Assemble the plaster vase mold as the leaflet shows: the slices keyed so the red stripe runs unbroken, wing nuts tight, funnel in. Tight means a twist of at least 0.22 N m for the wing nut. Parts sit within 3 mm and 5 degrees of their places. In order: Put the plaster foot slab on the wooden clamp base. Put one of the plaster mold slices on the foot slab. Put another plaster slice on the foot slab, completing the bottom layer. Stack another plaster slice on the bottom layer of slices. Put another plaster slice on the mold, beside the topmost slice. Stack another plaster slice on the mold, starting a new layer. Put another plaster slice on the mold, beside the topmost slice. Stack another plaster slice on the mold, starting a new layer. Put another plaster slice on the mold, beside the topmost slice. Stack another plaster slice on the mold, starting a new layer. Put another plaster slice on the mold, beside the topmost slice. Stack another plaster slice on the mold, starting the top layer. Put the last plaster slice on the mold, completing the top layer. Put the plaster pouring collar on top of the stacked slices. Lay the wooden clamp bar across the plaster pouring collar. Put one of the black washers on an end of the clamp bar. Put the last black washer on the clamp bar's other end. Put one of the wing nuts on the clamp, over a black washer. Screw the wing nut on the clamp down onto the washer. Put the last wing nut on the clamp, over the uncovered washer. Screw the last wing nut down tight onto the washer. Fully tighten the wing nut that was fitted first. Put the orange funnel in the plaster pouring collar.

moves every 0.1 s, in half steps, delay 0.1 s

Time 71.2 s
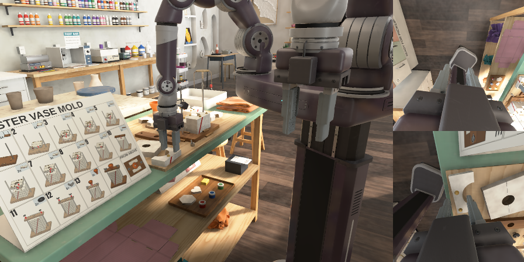C521 R469604472500600500410500544040e484479475 L538546347500600500425500566042e572443386

R496538500498500502500
R498540500
R500528500
R500514500
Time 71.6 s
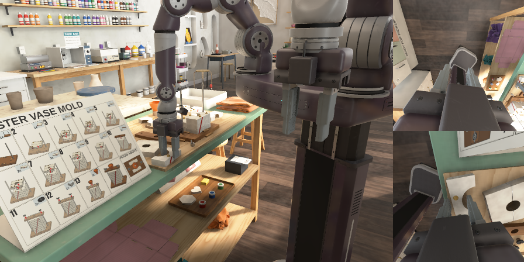C521 R468612471500600500410500544040e481486474 L538546347500600500425500566042e572443386

hold
hold
hold
R502500500500500500483
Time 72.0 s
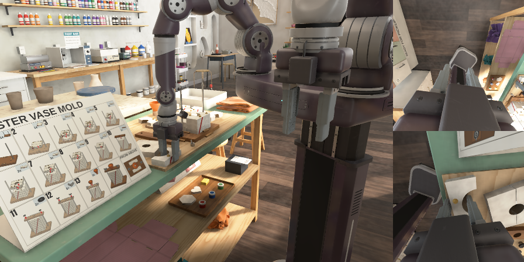C521 R468613471499600500410500544040e481487474 L538545348500600500425500566042e573443386

hold
hold
R502498502
R502496502
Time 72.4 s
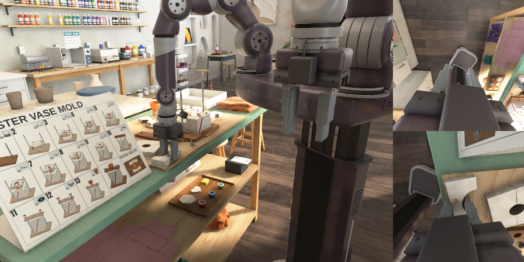C521 R468613471499600500410500544030e481487474 L538546347500600500425500566042e573443386

R502490500
R502480500500500500490
R502464500
R502454502
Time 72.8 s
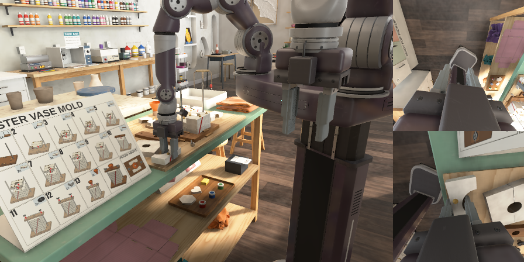C521 R468609471499600500410500544030e483483475 L538546348500600500425500566042e573443386

R502466500
hold
hold
hold
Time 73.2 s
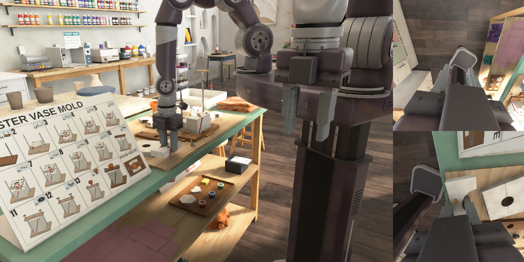C521 R468605471499600500410500544030e484479475 L538546347500600500425500566042e572443386

R502498502
hold
hold
hold
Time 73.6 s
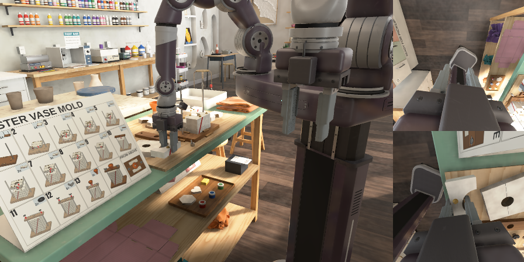C521 R469605471499600500410500544030e484479475 L538545348500600500425500566042e573443386

hold
R498480512500514500500
R496462528500532500500
R493460546500552500500
R489468560500568500500
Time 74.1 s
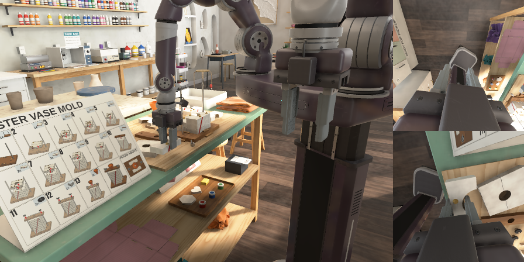C521 R468600475499600499419500558030e486474480 L538546347500600501425500566042e573443386

R487476570500578500500
R487480572500580498500
R485482572502580498500
R485484572502582500500
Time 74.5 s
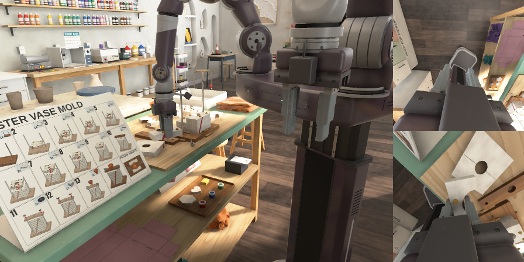C521 R464595490500600499463501593030e487471491 L538545348500600501425500566042e572443386

R485484574502582500500
R487484574502582500500
R487484572502582500500
R487486572502580500500
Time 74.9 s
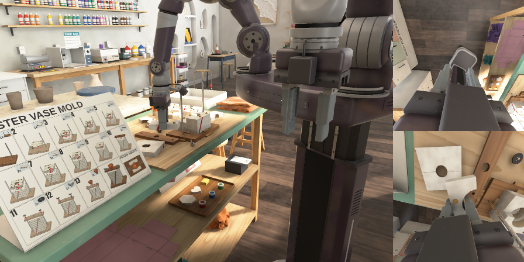C521 R461592505500600499523501597030e488470501 L538545348500600501425500566042e572443386

R489486572502580498500
R491484572502582500500
R495484572502582500500
R501484572502582500500
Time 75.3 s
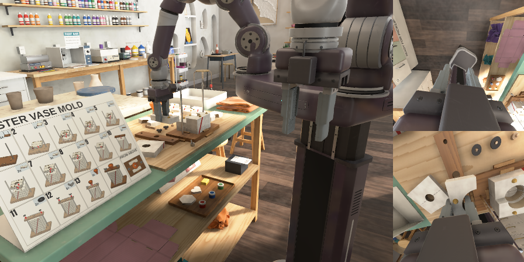C521 R458589521500600500574500567030e489471510 L538545348500600500425500566042e572443386

R509484570502580500500
R519484570502580500500
R533486571502582500500
R549486567500582500500
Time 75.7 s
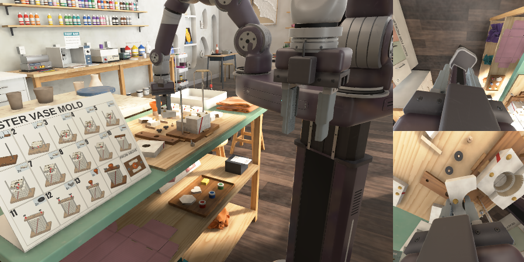C521 R460586536500600500599500513030e493470518 L538545348500600500425500566042e572443386

R569488557500578498500
R583496543502574498500
R576512525502558498500
R556522511502538498500
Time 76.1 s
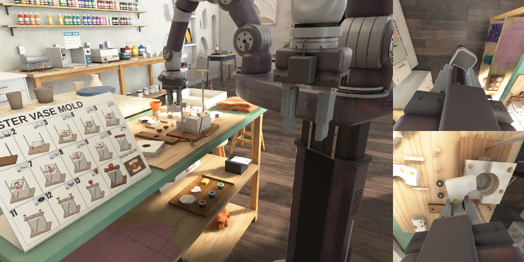C521 R475586547500600499591500458030e501468525 L538545348500600500425500566042e572443386

R530516503502520498500
hold
hold
hold
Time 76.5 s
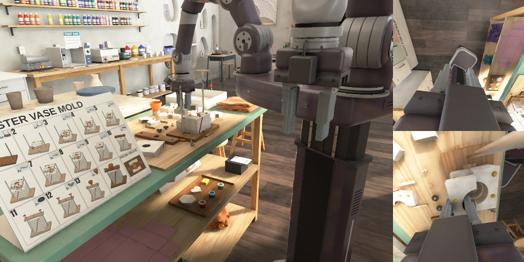C521 R480589548501600500584500446030e502469526 L538545348500600500425500566042e572443386

hold
hold
R502498498
hold
R502498498
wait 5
R506508500500498502500
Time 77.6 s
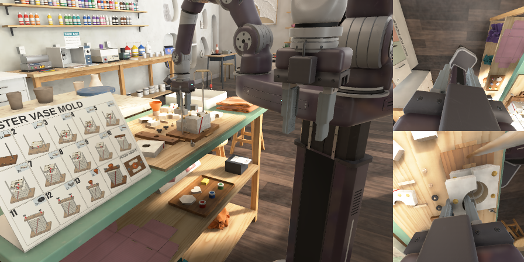C521 R480589548501600500585500447030e502469526 L538545348500600500425500566042e572443386

R510518502
R508524502
R504524500
R504522498
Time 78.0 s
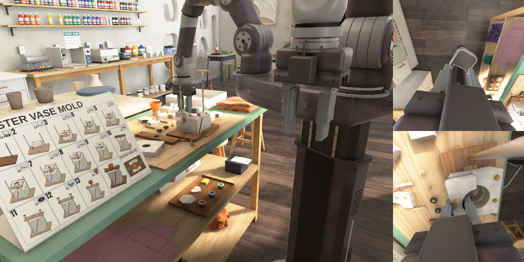C521 R481594549500600500585500447030e501473529 L538545348500600500425500566042e572443386

R504516498
R504512498
R502508498
hold
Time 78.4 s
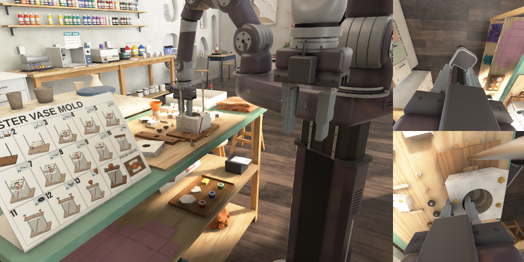C521 R481597549500600500585500447030e500475530 L538545348500600500425500566042e572443386

hold
hold
R502500498500500502514
R502500498500500502508
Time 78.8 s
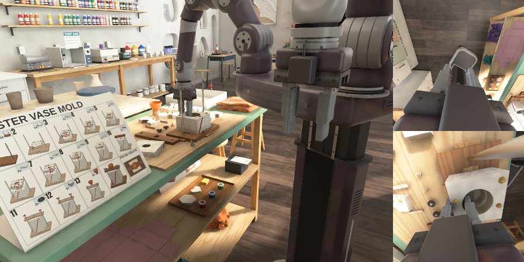C521 R481597549500600500585500447043e500476530 L538545348500600500425500566042e572443386

hold
hold
R502486500
R502462500
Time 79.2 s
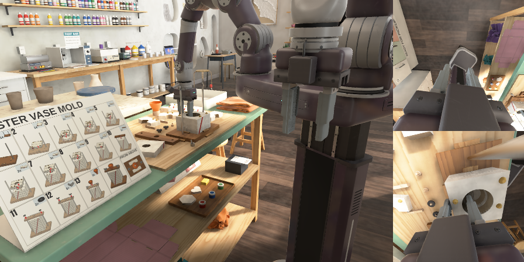C521 R481597549499600500585501447038e501475530 L538545348500600500425500566042e572443386

R500442502500492500500
R500434506500476500500
R496442512500456500500
R494458518500436498500
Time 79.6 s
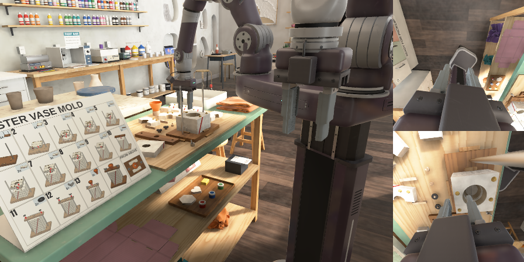C521 R481584550499600501593501463038e505466526 L538545348500600500425500566042e572443386

R492472524500424498500
R490482526498420500500
R490488524498420500500
R492492522500418500500
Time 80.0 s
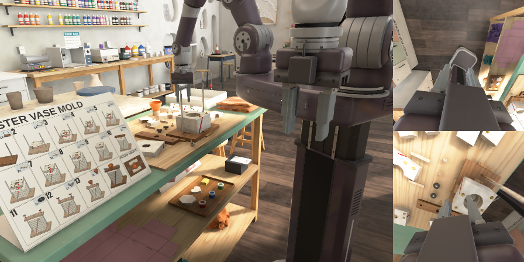C521 R479580555500600500598500520038e506465527 L538545348500600500425500566042e572443386

R492490524502420500500
R494490524502422500500
R494492520500432500500
R494494516500446502500
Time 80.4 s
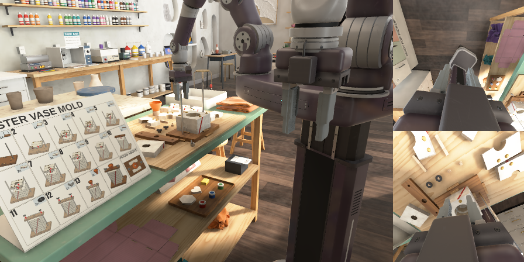C521 R477578560500600500572500569038e505466529 L538545348500600500425500566042e572443386

R498496508500466500500
R500498502500484500500
hold
hold
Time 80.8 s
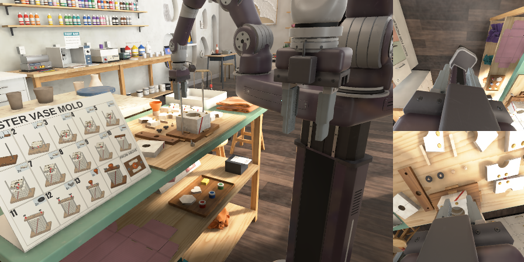C521 R476578562500600500560500580038e505466529 L538545348500600500425500566042e572443386

hold
B496496501
B488490504
B480482508
B473475512
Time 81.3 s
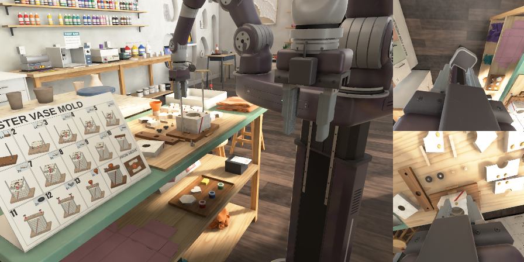C521 R476578563500600500559500581038e506466534 L540546350500600501424500566042e576443392

B466468514
B459463516
B455459518
B453456520
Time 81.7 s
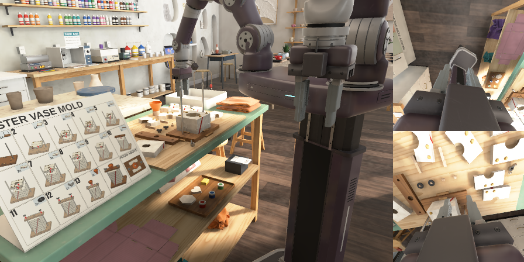C521 R479578580500600500556500583038e510466552 L552545369500600501422500562042e586443413

B451455520
B451455520
R502498500 B452456520
B454458519
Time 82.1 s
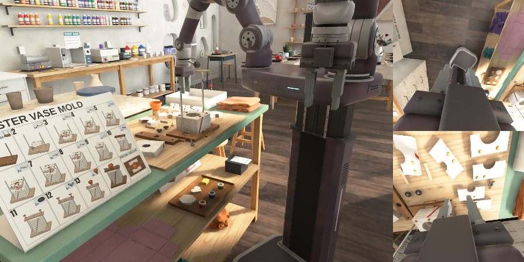C521 R480578601500600500551500586038e513466575 L566545395500600500418500557042e597443440

B458462517
B464467515
B471473512
B478480509
